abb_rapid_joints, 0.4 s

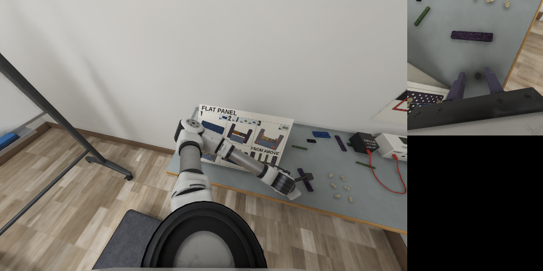R joints -14 80 115 128 150 58 -67, 505 -392 32, 26 -56 -78, -91 -40 -2, 42. Torso joints 678. Base. Camera 248 0 686, 65 0 -76, 0 -100 0
MoveAbsJ [-13.9,79.8,115.1,128.2,150.5,58.3,-67.1], vmax, fine, tool0;
g_MoveTo 42.0;
Set_torso [677.7];
Set_base [0.0,0.0,0.0];

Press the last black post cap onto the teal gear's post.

MoveAbsJ [-13.7,79.0,115.5,127.7,151.2,58.3,-67.1], vmax, fine, tool0;
Set_torso [678.6];
Set_base [0.2,0.0,0.0];
